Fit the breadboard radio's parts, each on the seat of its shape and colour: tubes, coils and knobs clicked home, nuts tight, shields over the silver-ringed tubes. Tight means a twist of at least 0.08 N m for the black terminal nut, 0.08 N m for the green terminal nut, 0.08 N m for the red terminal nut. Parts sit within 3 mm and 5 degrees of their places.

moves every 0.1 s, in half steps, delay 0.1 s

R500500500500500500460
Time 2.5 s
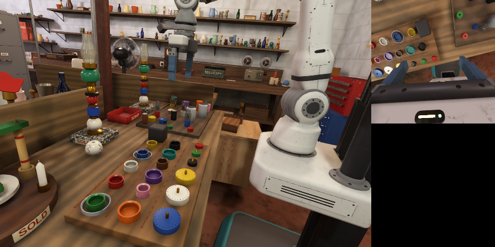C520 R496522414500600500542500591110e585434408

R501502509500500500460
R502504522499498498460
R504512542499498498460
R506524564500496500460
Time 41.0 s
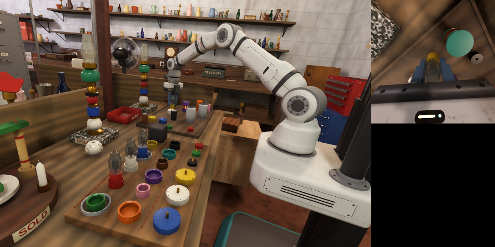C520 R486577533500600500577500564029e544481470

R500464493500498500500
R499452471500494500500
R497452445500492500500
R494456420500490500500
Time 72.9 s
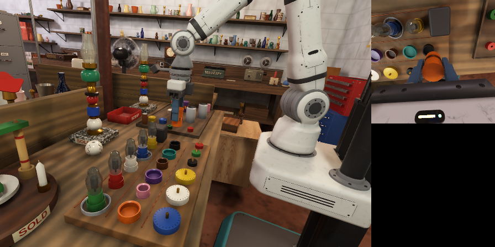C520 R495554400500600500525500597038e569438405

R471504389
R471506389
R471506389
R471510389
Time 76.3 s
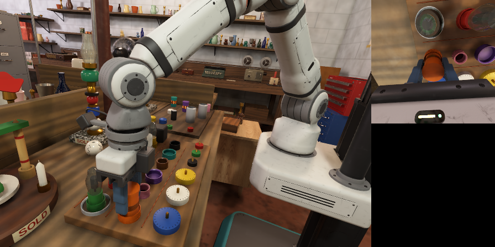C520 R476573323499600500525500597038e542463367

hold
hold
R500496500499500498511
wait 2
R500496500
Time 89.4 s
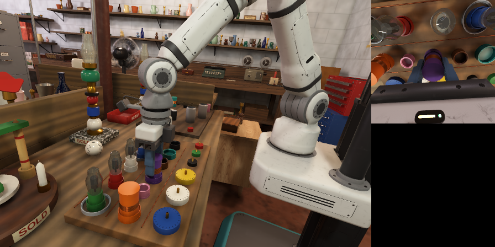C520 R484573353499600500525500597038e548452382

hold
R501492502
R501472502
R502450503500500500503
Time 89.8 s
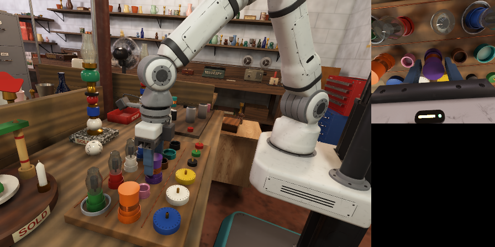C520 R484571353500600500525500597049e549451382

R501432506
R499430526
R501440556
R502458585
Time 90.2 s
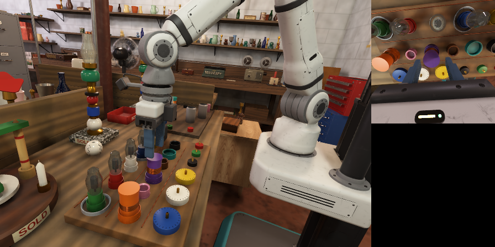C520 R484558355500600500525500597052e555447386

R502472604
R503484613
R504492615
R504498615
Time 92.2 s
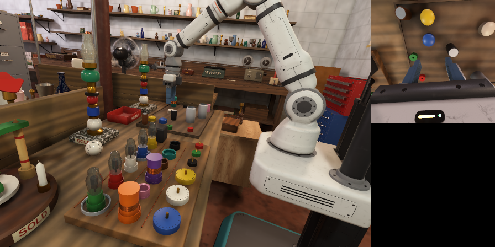C520 R486558474500600500525500597052e554449435

R502510616
R501510614
R501510614
R501510614
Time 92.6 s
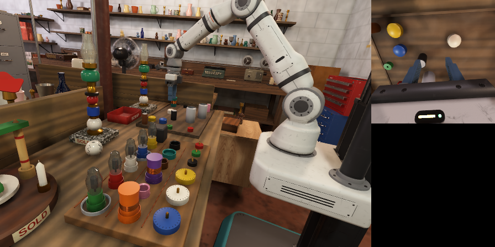C520 R486560501500600500525500597052e550459451

R502510616
R502508616
R502508616
R502508611
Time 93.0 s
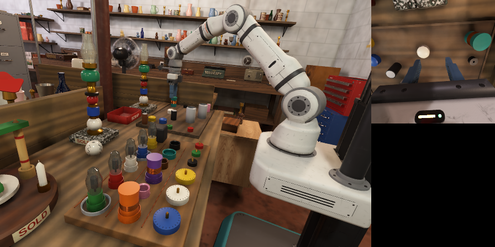C520 R487562523500600500525500597052e548469462

R501510602
R500508584
R501504560501500502500
R500500535
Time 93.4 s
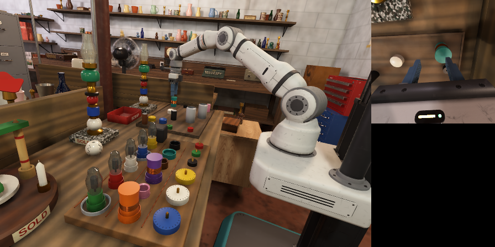C520 R487564544501600500525500597052e545486475

R499498514
R499500503
hold
hold
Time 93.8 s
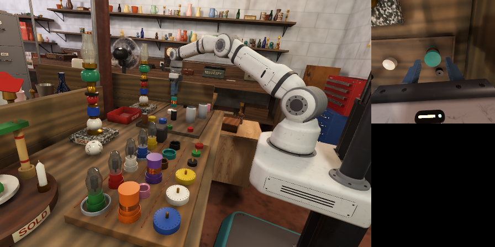C520 R487564549500600500525500597052e545490477

R500514500
R499532498
R499550498
R499554498
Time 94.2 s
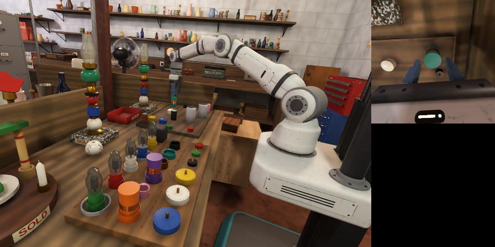C520 R487568549500600500525500597052e545491478

R500546500
R500530500
R502516499
hold
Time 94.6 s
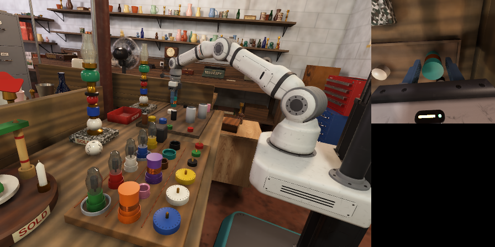C520 R487577549500600500525500597052e544494479

hold
R500498500500500500460
R500498500500500500460
R500500500500500500460
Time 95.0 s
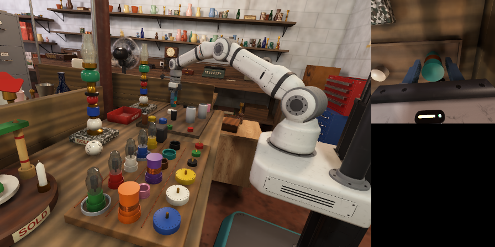C520 R487578549500600500525500597052e544494479

R500500500500500500460
R500500500500500500461
hold
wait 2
R501482497
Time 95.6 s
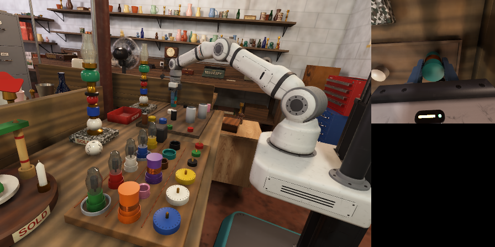C520 R487578549500600500525500597038e544494479

R502462492
R501448467
R502450438
R502456410
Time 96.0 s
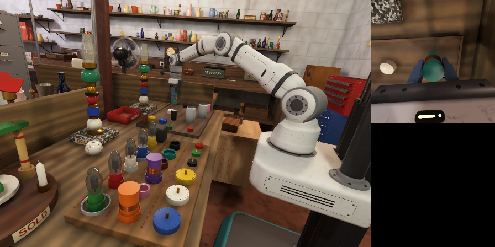C520 R487570544500600500525500597038e545489476

R504464395
R504470387
R505476385
R505480385
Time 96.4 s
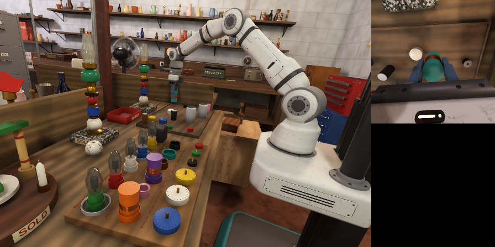C520 R488563522500600501525499597038e548470463

R502484384
R502484384
R503486386
R505486385
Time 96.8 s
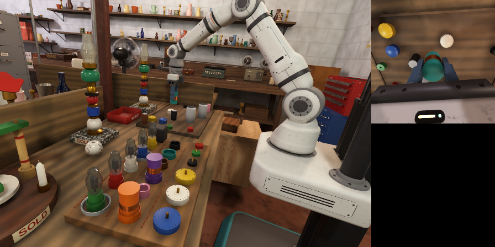C520 R488560497500600501525500597038e552456448

R505488385
R502488384
R502488384
R503488386
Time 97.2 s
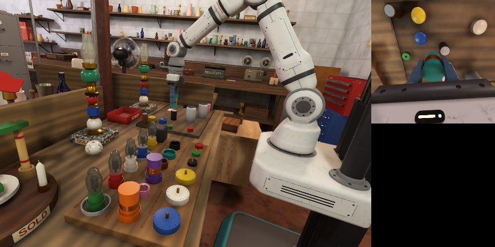C520 R489557473500600501525500597038e556448435

R505488385499502498500
R503488386
R503490386
R503488386
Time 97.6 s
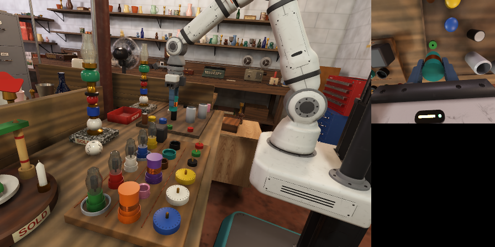C520 R490555448500600501526499597038e561443423

R502488384
R502488384
R502490387
R502496387
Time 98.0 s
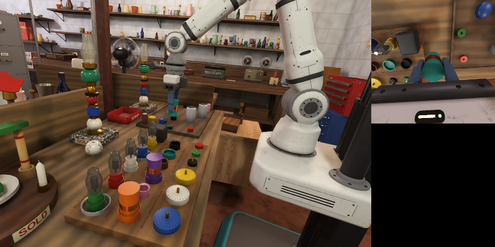C520 R490553424500600501526499597038e565440413

R502504387
R503520389
R503534393
R501548406
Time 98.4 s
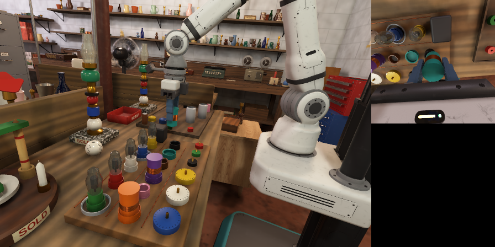C520 R491555400500600501526499597038e566439405

R501552420
R499546444
R500532465
R500516484
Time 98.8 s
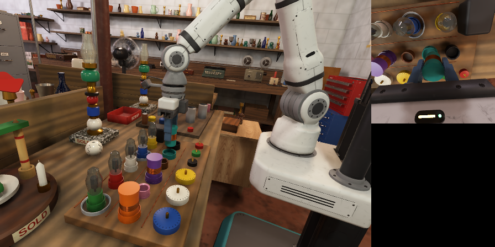C520 R491565385500600500526500597038e559442398

hold
R500500500
hold
R500500500
R497508499
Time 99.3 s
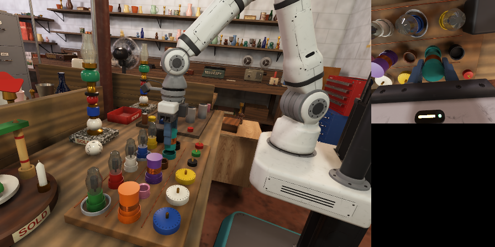C520 R492566383500600500526500597038e558443397

R497516499
R498518501
R501516502
R500518500
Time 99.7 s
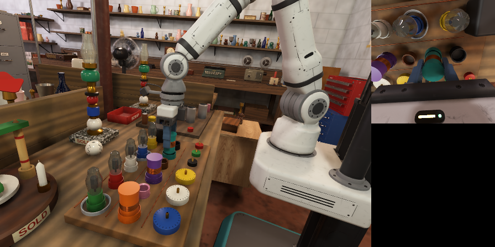C520 R491570384500600500525500597038e556444397

R500520500
R500522500
R500522500
R500526500
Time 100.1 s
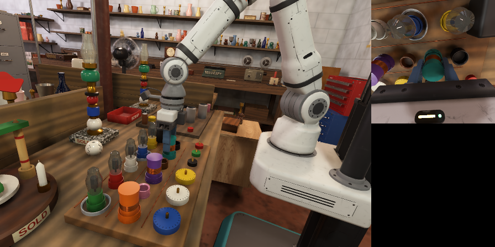C520 R491572383500600500526500597038e554445397

R500530500
R500530500
R500528500
R500518500
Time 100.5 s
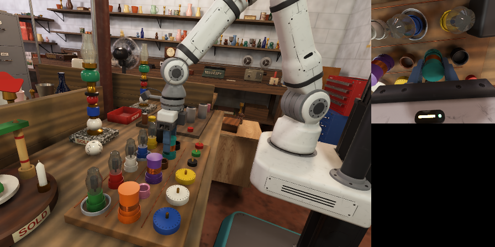C520 R491573383499600500526500597038e553446396

R500506500
R500498500
R500494500
R500492500
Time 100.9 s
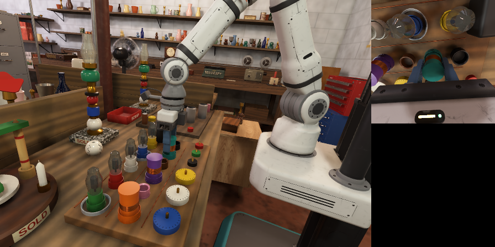C520 R491573383500600500526500597038e554445397

hold
hold
R500492500500498500511
hold
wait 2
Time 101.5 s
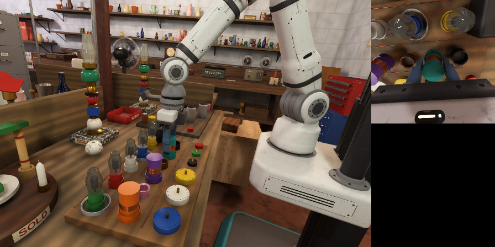C520 R491572383499600500525500597046e554445397

hold
hold
R500490500
R500474500
R501458502
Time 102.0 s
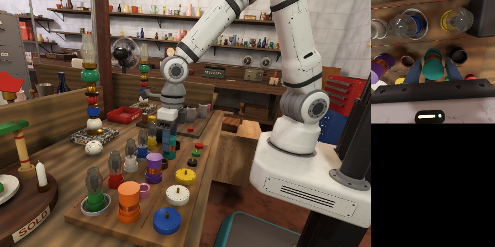C520 R491571383500600500525500597049e555445397

R502454503
R506462517500500500485
R514480538
R521490562
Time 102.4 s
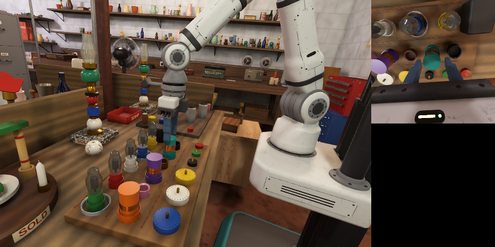C520 R492562385500600500525500597049e561442398

R529494583
R534494599
R535496605
R535496605
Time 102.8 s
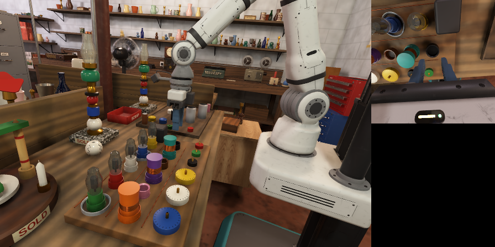C520 R497561402500600500525500597034e567439405

R535496605
R535496605
R535498605
R534498603
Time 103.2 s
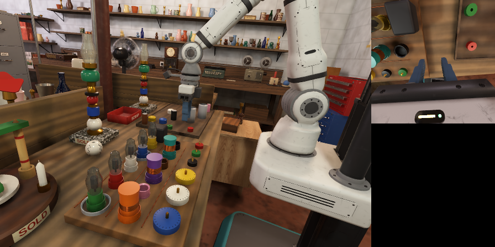C520 R505560424500600499525501597034e572437412

R535496605
R534496606
R534498606
R534498606
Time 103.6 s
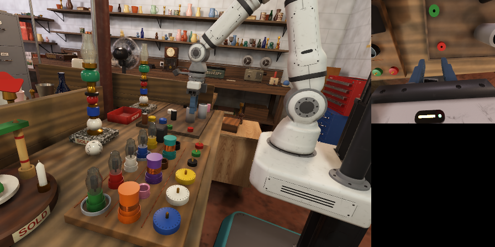C520 R512559446499600500525501597034e575437419

R534498606
R534498606
R534498606
R534498606
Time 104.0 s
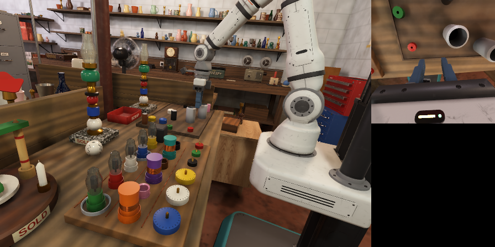C520 R519559468500600500525500597034e576438426

R534496606
R534496606
R534498606
R534500606
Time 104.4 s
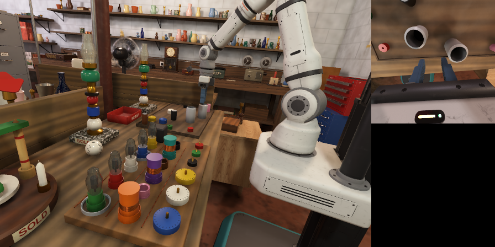C520 R527558491500600500525500597034e576441436

R534504606
R534510606
R534518603
R533526597
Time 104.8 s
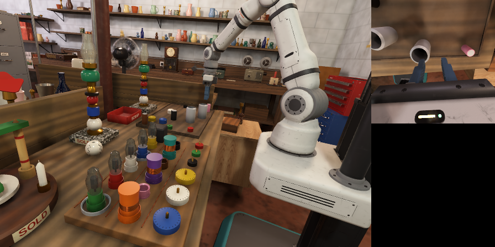C520 R534559513500600500525500597034e575446449

R528534586
R522532568
R515526547
R508516525
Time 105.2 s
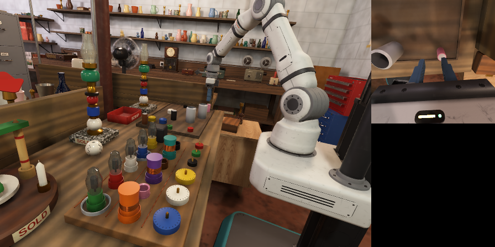C520 R540565531500600500525500597034e575454462

R503506510
R501500502
hold
hold
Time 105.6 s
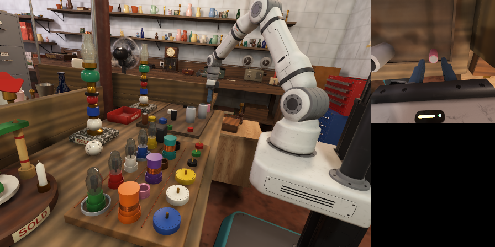C520 R541567535500600500525500597034e575456465

R500512500
R501526502
R501540502498502501500
R501544502
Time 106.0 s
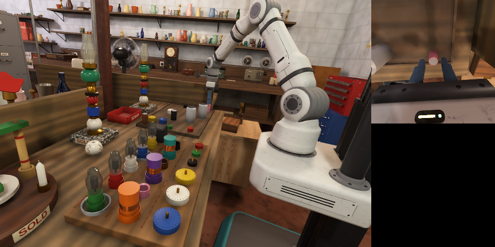C520 R541571535500600500525500597034e574457466

R500538500500500500500
R500528500
hold
R500504500
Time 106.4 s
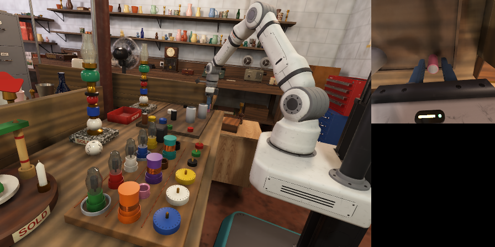C520 R541578535500600500525500597034e573460469

hold
R500500500500500500494
hold
hold
R500498500500500500494
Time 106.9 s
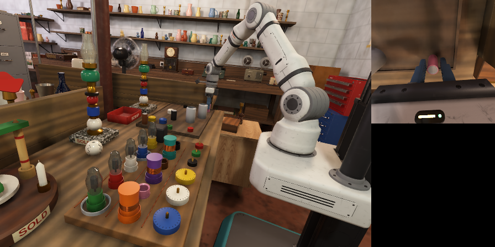C520 R541578535500600500525500597028e573461470

hold
R500500500500500500494
hold
R500500500500500500494
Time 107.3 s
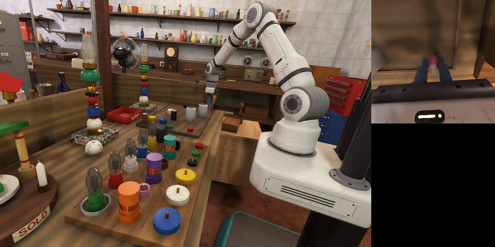C520 R541578535500600500525500597021e573460470

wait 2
R500482500
R500458496
R495430484
R490414468
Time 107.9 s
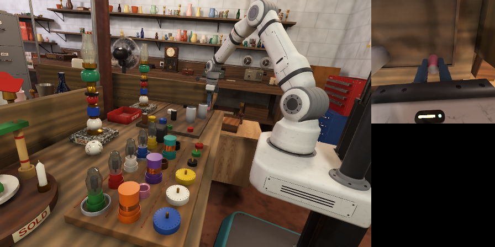C520 R541573534500600500525500597021e573459468

R483414445
R478426425
R471444410
R469458402
